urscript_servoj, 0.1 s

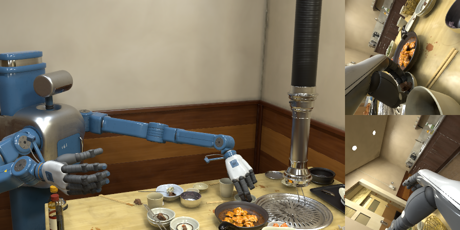R joints 24 80 -5 107 34 -20 145, 795 -555 1119, 74 64 18, 65 -76 -1, 136, tips 21 -16 175, 30 148 177, 6 149 178, -18 150 173, -40 147 146. L joints 86 11 -69 30 88 -50 -58, 1107 124 760, 42 11 -90, -47 88 -11, 33, tips 22 -39 177, 33 -93 178, 9 -94 178, -14 -57 94, -30 -55 85. Torso joints 70. Camera 1516 -1499 1568, -42 87 -25, 90 44 1
servoj([0.4187, 1.4002, -0.0853, 1.8754, 0.5950, -0.3478, 2.5351]) # right
rq_move(0) # right
set_thumb([0.021, -0.016, 0.175]) # right
set_index([0.030, 0.148, 0.177]) # right
set_middle([0.006, 0.149, 0.178]) # right
set_ring([-0.018, 0.150, 0.173]) # right
set_little([-0.040, 0.147, 0.146]) # right
servoj([1.4959, 0.1961, -1.2011, 0.5288, 1.5370, -0.8680, -1.0053]) # left
rq_move(194) # left
set_thumb([0.022, -0.039, 0.177]) # left
set_index([0.033, -0.093, 0.178]) # left
set_middle([0.009, -0.094, 0.178]) # left
set_ring([-0.014, -0.057, 0.094]) # left
set_little([-0.030, -0.055, 0.085]) # left
set_torso([0.070])

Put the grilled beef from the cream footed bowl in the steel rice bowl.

set_thumb([0.021, -0.015, 0.175]) # right
servoj([1.4900, 0.2027, -1.2017, 0.5407, 1.5339, -0.8655, -0.9994]) # left
set_index([0.034, -0.093, 0.178]) # left
set_middle([0.008, -0.094, 0.178]) # left
